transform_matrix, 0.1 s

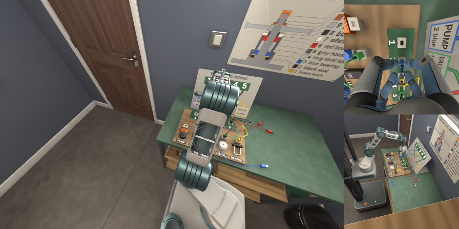R 561 132 96, 1 1 -100, 72 -70 0, 25, tips 0 -22 158, 24 0 157, 0 23 158, -29 0 157. Base. Head 20 52. Camera 11 188 707, 58 21 -79, 33 -94 0
matrix: 0.699 0.715 0.005 0.561 0.715 -0.699 0.005 0.132 0.007 0.000 -1.000 0.096; gripper: 0.025; thumb: 0.000 -0.022 0.158; index: 0.024 0.000 0.157; middle: 0.000 0.023 0.158; ring: -0.029 0.000 0.157
base: 0.000 0.000 0.000
head: 0.341 0.909

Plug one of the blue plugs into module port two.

matrix: 0.698 0.716 0.005 0.562 0.716 -0.698 0.005 0.133 0.007 0.000 -1.000 0.094; gripper: 0.007; thumb: 0.000 -0.014 0.158; index: 0.012 0.000 0.157; middle: 0.000 0.012 0.158; ring: -0.017 0.000 0.157
